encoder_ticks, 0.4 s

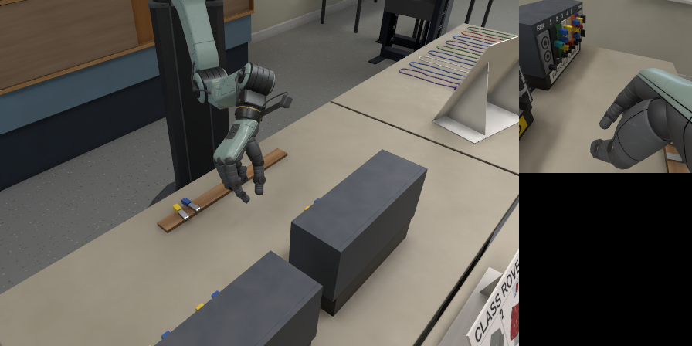R joints -21 25 97 -30 -87 77, 732 151 129, 37 26 -89, 58 -82 0, 9, tips 20 36 149, 21 76 150, 8 52 89, -13 48 80. Torso joints 617. Base. Camera 1484 90 754, -79 9 -60, 11 99 0
1812,2328,3151,1711,1060,2925,9,20,36,149,21,76,150,8,52,89,-13,48,80,617,0,0,2048

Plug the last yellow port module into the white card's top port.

1895,2207,3274,1746,1088,2884,9,20,37,149,21,76,150,7,53,89,-13,48,80,617,0,0,2048
